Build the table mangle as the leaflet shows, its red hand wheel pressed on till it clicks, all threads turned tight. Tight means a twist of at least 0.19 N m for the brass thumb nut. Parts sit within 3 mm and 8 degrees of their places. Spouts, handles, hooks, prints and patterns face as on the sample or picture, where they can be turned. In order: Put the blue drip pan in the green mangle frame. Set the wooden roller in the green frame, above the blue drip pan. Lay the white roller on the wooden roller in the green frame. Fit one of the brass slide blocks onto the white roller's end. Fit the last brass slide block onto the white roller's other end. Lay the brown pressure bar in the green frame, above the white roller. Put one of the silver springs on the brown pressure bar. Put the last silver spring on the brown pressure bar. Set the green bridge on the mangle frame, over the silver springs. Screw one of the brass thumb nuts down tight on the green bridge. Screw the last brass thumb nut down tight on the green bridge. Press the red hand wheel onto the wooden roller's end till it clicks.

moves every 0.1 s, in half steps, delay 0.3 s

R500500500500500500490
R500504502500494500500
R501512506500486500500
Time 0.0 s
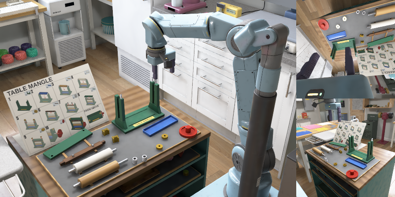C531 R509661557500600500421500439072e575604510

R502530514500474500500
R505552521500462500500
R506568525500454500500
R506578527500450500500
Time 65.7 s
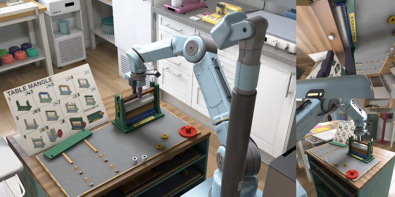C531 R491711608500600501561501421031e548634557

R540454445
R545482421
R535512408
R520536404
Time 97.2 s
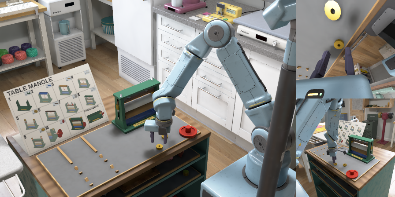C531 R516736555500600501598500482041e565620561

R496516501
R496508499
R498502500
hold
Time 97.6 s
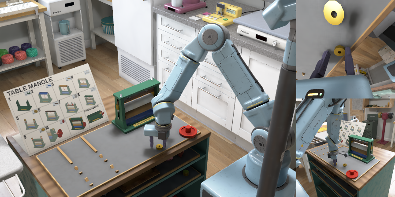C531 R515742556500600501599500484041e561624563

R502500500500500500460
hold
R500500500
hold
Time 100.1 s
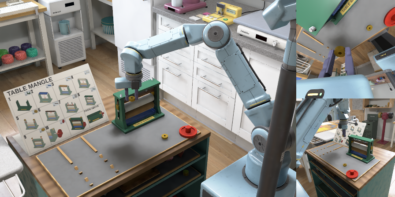C531 R486694580500600500599500514026e564623564

R476510530500492502500
R490508514
hold
hold
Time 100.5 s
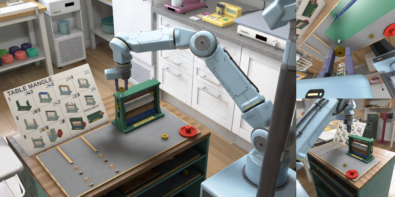C531 R476692591500600499597500523026e554633566

hold
hold
R500502500
R500504500
R500508500
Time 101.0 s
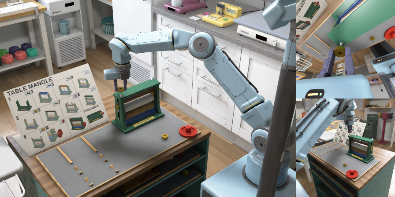C531 R475692592499600500597501524026e552634567

R500512500
R500512500
R500512500
R500510500
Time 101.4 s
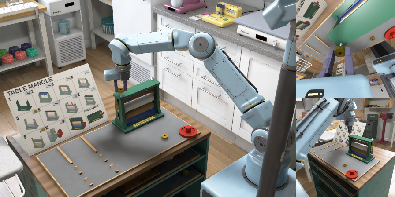C531 R475694592499600500597501524026e552635567

R500512500
R500512500e503506508
R500512500e503506508
R500508500e501502504
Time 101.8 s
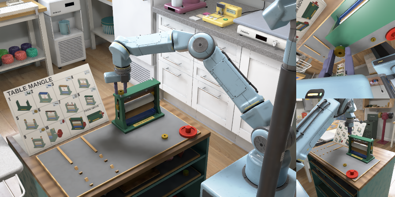C531 R475696592499600500597501524026e552635568

Re500500502
hold
hold
R500502498500526500500
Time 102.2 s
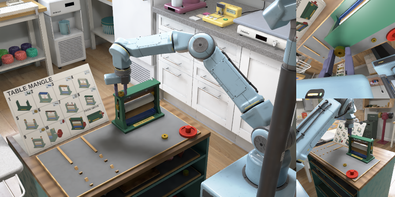C531 R475698592499600500597501524026e552636569

R501500494500554500500
R499500492500578500500e489480469
R499500490500594498500e481476456
R497500490502600498500
R495500491502602500500
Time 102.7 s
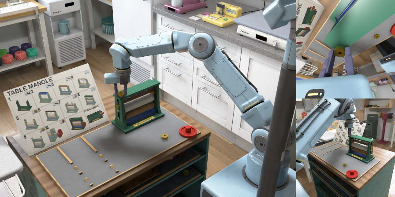C531 R475698592499600500600501505026e552635568

R491500493500604500500
R489500494500604498500
R489500496500606498500
R488500498500606498500
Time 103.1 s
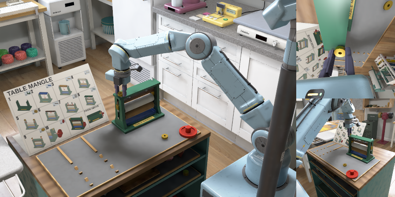C531 R475698589499600500578501438026e549631560

R488500502500608498500
R486500504500612500500
R489500506500612500500
R489500508500612500500
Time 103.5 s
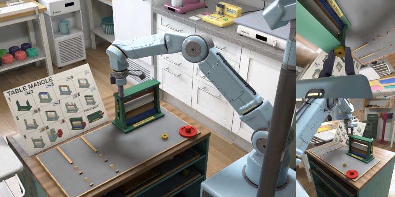C531 R472698588499600500511501401026e545631555

R492500511500612500500
R494500513500614500500
R496500513500614500500
R498500514500610500500
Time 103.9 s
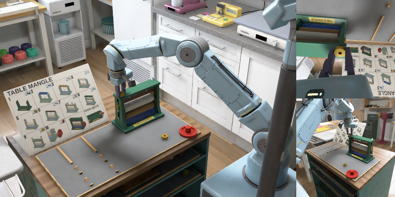C531 R470698589499600500434500425026e541632551

R500500514500612500500
R504500514500614500500e493506495
R506500513500614500500
R508500511500610500500
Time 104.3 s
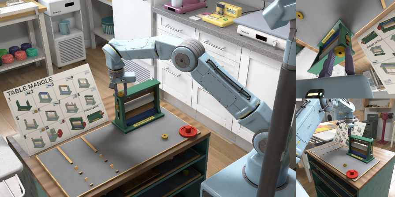C531 R469698591500600500400500499026e537635549

R509500509500612500500
R511500506500612500500
R513500504500614500500
R514500502500614500500
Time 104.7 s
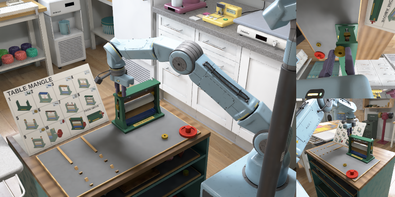C531 R470698594499600499433500574026e535636547

R512500500500602500500
R510500499500582500500
R506498499500556500500
R504498499500526500500
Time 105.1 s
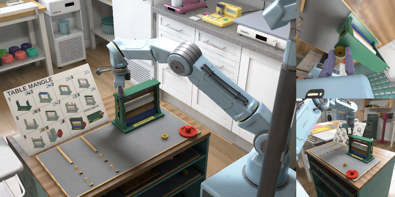C531 R472698595499600499510501599026e533635542

hold
hold
R500500502500500500510
hold
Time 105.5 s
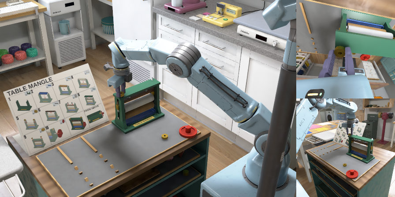C531 R474698594498600499551501586026e532634539

R500500500
hold
hold
R500500502500496500500
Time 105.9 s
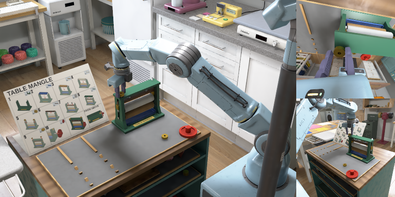C531 R474698595498600499552501585037e532634539

R501502506500490500500
R499502508500474500500
R497500507500456500500
R490500503502428500500
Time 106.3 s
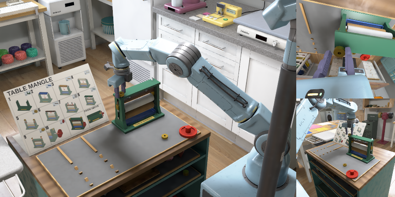C531 R474698595498600499550501587036e532634539

R484500502500402500500
R484500500500390500500
R483500496500388500500
R484498490500388500500
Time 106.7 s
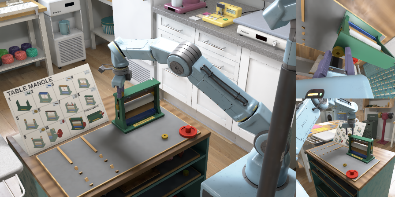C531 R472698596499600500510500599037e533635542

R486500490500386500500
R490500487500388500500
R492500485500390500500
R495500482500388500500
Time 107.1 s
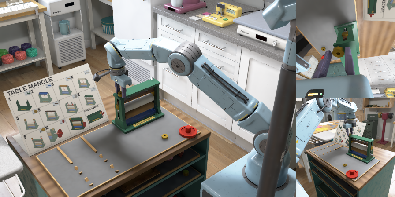C531 R469698595499600499432500574036e534637547

R500500484500388500500
R504500483502386500500
R506500483500386500500
R510500484500388500500
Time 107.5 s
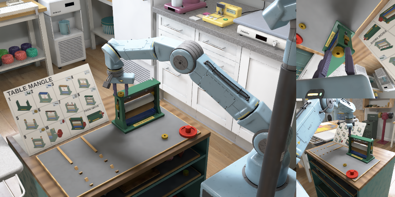C531 R468698591499600499400499500037e536636549

R510500488500390500500
R513500492500388500500
R515500494500388500500
R518500497500390500500e528488524
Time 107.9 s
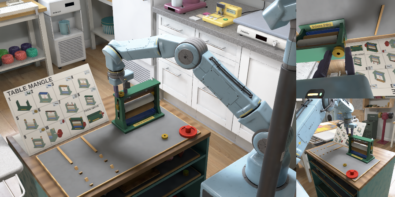C531 R469698588499600500433499425036e540633551

R516498500500392500500
R517500506500392500500
R515500506500394500500
R514500510500396500500
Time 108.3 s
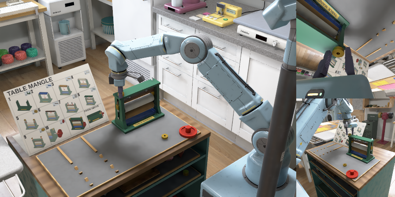C531 R472698587500600500511500401036e545631555

R510500513500396500500
R508500513498398500500e517512530
R506500513498398500500e523524545
R502502516500404500500e522532551
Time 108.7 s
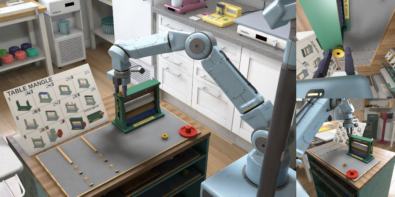C531 R476698589500600501578501438036e549630559

R498500514500422502500e511526535
R495500507500442502500
R494500501500472500500
R494500499500492500464
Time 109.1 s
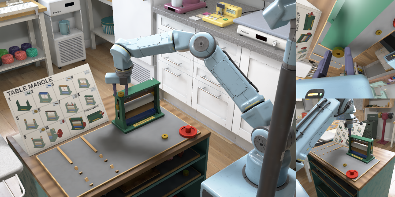C531 R476698592500600500600500505036e553635568

hold
hold
hold
hold
